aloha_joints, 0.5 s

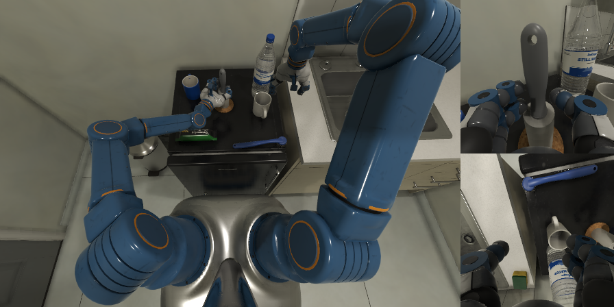R joints 3 44 -1 84 -27 52 -65, 557 -233 242, 3 -3 -100, 21 98 -2, 76, tips 0 -50 116, 15 48 118, -15 48 118. L joints 37 93 45 85 -52 -36 46, 667 17 142, 87 -49 -9, -49 -87 0, 31, tips 0 28 115, 15 -26 117, -15 -25 117. Torso joints 341. Camera 41 -2 802, 41 -1 -91, -3 -100 0
[0.650, 1.628, 0.777, 1.478, -0.901, -0.632, 0.800, 0.27, 0.000, 0.028, 0.115, 0.015, -0.026, 0.117, -0.015, -0.025, 0.117, 0.055, 0.770, -0.020, 1.470, -0.472, 0.900, -1.133, 0.66, 0.000, -0.050, 0.116, 0.015, 0.048, 0.118, -0.015, 0.048, 0.118, 0.341]

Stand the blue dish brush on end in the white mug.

[0.791, 1.475, 0.749, 1.798, -0.825, -0.723, 0.700, 0.46, 0.000, 0.038, 0.116, 0.015, -0.037, 0.118, -0.015, -0.038, 0.117, -0.108, 0.781, -0.192, 1.672, -0.497, 0.690, -0.639, 0.33, 0.000, -0.032, 0.116, 0.015, 0.031, 0.118, -0.015, 0.031, 0.118, 0.341]
